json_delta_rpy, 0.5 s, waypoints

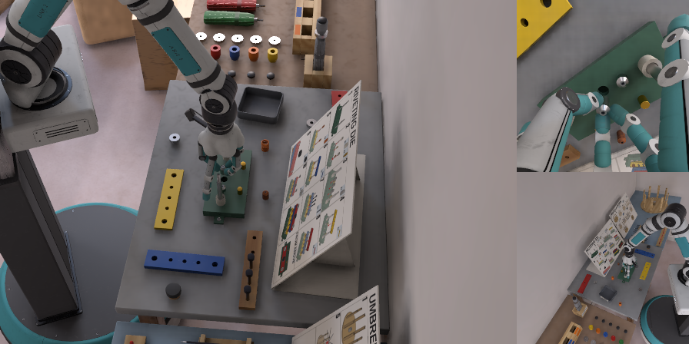R 427 -218 68, -1 0 -100, 92 -39 -1, 11, tips 0 -13 146, 98 -32 141, 8 11 146, -8 11 147, -89 -29 145. Base. Camera 191 -1216 1346, 19 59 -79, 95 -31 0

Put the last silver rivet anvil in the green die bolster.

{"arm": {"position": {"x": 0.6, "y": 0.2, "z": -17.3}, "rotation": {"roll": -0.2, "pitch": -0.2, "yaw": 0.0}, "grip": 0.00, "thumb": {"thumb_x": 0.0, "thumb_y": 8.0, "thumb_z": -4.0}, "index": {"index_x": 1.2, "index_y": -0.6, "index_z": -0.5}, "middle": {"middle_x": -4.0, "middle_y": -5.0, "middle_z": -3.0}, "ring": {"ring_x": 4.0, "ring_y": -7.0, "ring_z": -4.0}, "little": {"little_x": -0.6, "little_y": -0.7, "little_z": -0.2}}, "base": {"forward": -0.1, "left": 0.0, "turn_left": 0.0}}
